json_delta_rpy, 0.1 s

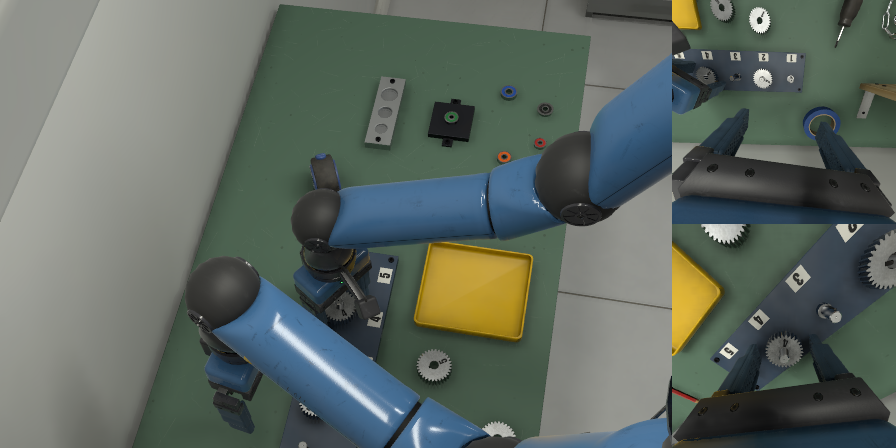R 536 -110 38, 0 0 -100, 42 91 0, 68. L 543 88 203, 0 0 -100, 0 100 0, 94. Camera 189 454 1315, 27 -46 -85, -93 -37 -9

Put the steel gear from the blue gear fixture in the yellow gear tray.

{"right": {"grip": 0.30}}
